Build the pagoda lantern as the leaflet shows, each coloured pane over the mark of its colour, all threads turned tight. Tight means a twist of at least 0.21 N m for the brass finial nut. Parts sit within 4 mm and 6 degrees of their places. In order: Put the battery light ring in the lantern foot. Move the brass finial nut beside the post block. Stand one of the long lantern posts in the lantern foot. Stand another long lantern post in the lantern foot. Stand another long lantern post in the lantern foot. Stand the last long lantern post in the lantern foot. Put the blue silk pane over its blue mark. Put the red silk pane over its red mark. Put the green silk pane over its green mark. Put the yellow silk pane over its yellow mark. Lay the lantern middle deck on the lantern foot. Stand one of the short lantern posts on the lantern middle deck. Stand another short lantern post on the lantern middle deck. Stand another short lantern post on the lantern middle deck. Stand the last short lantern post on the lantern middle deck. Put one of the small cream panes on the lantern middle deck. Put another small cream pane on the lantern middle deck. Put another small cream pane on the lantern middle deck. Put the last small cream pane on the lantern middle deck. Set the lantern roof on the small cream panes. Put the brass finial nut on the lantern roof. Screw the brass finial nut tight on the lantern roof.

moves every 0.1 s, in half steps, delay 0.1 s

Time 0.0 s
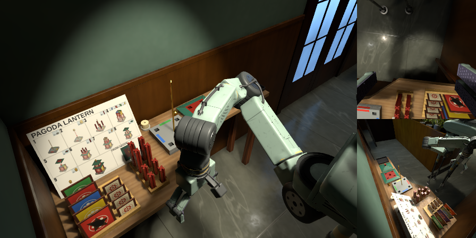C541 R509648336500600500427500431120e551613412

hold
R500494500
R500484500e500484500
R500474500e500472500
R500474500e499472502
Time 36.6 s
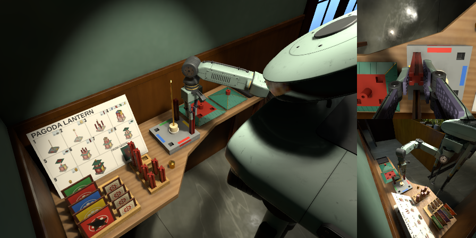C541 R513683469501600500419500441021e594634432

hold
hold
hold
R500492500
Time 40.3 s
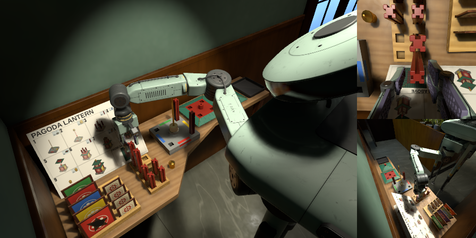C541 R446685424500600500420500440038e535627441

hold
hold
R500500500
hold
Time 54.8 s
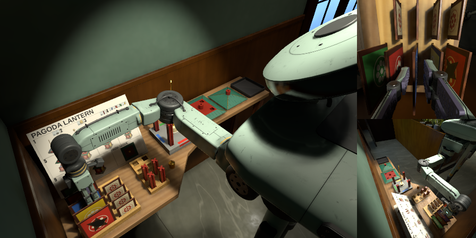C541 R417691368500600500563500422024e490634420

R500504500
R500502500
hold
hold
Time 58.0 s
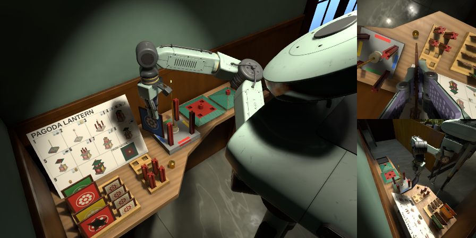C541 R475649433500600499444499417003e560616438

R521480601502534501500e512490496
R518490595502532501500e504494498
R513502580503530499500e501498498
R506512548503522499500
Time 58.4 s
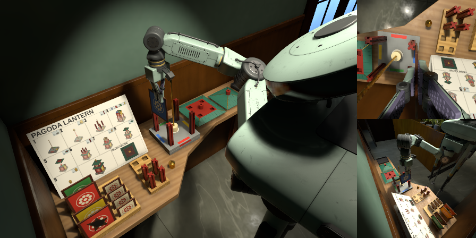C541 R479645454500600499425499433003e563614437

R501518522503516499500
R499514506
hold
hold
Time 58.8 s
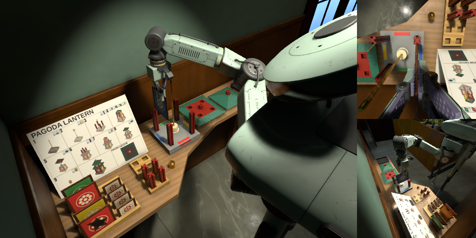C541 R480648459500600500419500441003e563615438

hold
R498506499
R497514501501500503500
R497522501
R500526500
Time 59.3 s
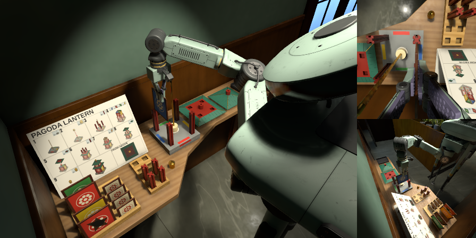C541 R479650459499600501419499441003e563616438

R500516500
hold
hold
R500512500
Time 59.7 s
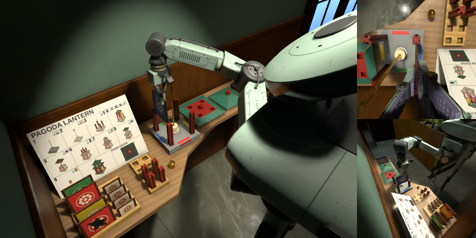C541 R479653459499600500419499441003e564618438

R500526500
R500546500
R500556500e511522504
R500564500e511524504
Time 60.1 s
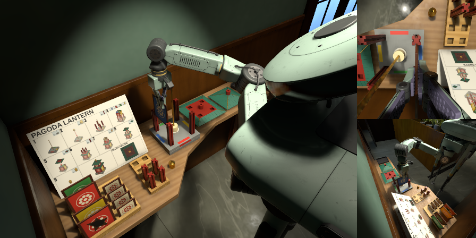C541 R479660459499600500419499441003e565621439

R502564501
R500566500
R500564500
R500558500
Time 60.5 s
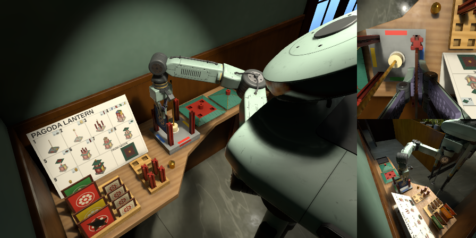C541 R479675459499600500419499441003e567628441

R501550498e506518501
R500536500
R500522500
R500510500
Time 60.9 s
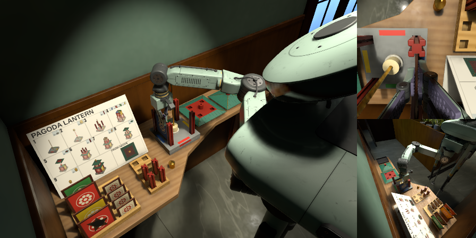C541 R479684459499600500419499441003e568633441

hold
hold
R500504500500500500511
hold
hold
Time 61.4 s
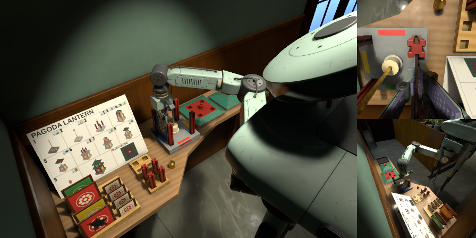C541 R479685459499600500419499441006e568633441

hold
R502492501
R502480501
R501460498500498500500
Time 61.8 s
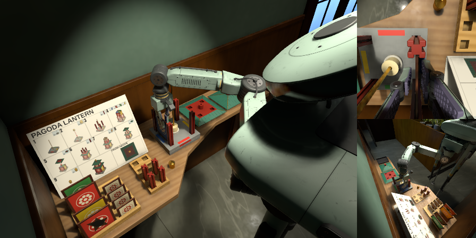C541 R479685459499600500419499441017e568633441

R498442496500492500500
R492438490500482500500
R484444481500470500500e482472499
R470462464501464498507e471478501
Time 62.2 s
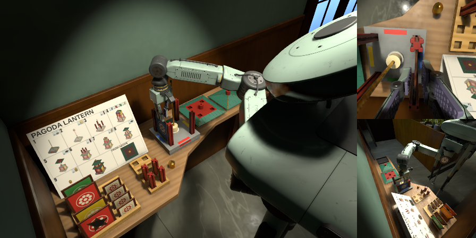C541 R479675458498600501422499438017e567629441

R453486446501464498500e460490504
R445506437498464499500e452500506
R442512430498464499500e445506507
R440512429500464500500e441504505
